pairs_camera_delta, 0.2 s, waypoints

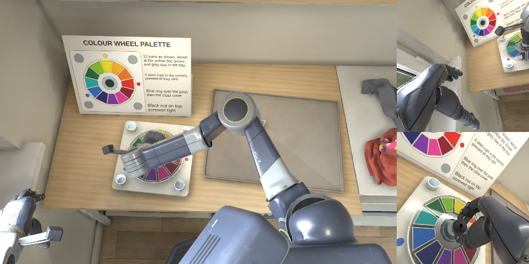R -151 64 1090, 0 42 91, 25 -88 41, 24, tips 13 26 124, 23 66 125, 5 65 124, -10 40 61, -21 40 55. L -376 212 778, 1 41 91, 33 86 -39, 96, tips 15 12 123, 21 -106 124, 4 -106 125, -13 -107 122, -28 -104 102. Base. Camera 1847, 0 -41 -91

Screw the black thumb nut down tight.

R: position x=-2 y=+0 z=+0 rotation rx=+0.1 ry=+12.3 rz=+25.7 grip=-14 thumb thumb_x=+5 thumb_y=+18 thumb_z=-5 index index_x=-1 index_y=-9 index_z=-3 middle middle_x=+0 middle_y=-6 middle_z=-2 ring ring_x=+0 ring_y=+0 ring_z=-2 little little_x=+0 little_y=+0 little_z=-2 | L: position x=+1 y=-1 z=+1 rotation rx=+0.0 ry=+0.0 rz=+0.1 | base forward=+0 left=+1 turn_left=+0.1
